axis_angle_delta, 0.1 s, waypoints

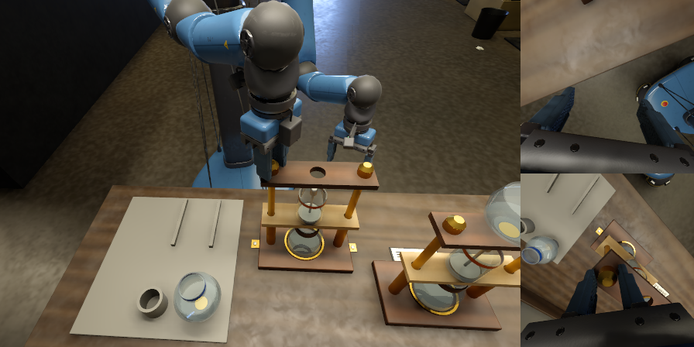R 695 43 294, 0 0 -100, -66 76 0, 33. L 521 300 79, 9 0 -100, -71 -70 -6, 94. Base. Camera 1035 -22 648, -67 9 -74, 15 99 -2

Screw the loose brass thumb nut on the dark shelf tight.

right position: 0.0 0.0 -0.1; rotation: 0.00 0.00 1.00 27.5
left position: 0.0 0.0 0.0
base: 0.0 0.1 0.0
